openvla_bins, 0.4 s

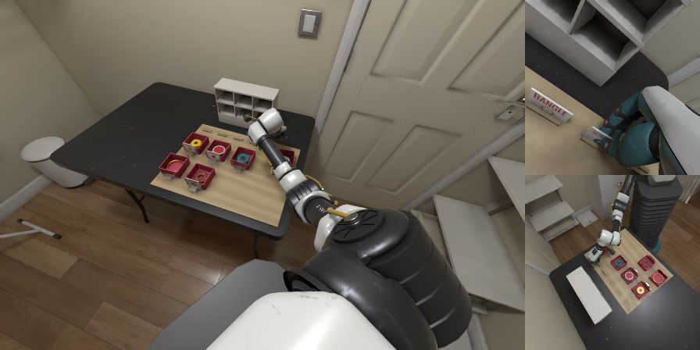R 43 -156 878, -4 61 79, 32 -75 59, 0, tips 15 40 124, 24 53 125, 6 53 125, -9 40 62, -20 39 56. Base. Head -40 49. Camera 1387, 5 -61 -79

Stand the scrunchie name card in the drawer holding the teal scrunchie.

106 126 90 128 128 128 0 128 128 128 128 128 128 128 128 128 127 128 126 128 128 127 128 128 128 128 128
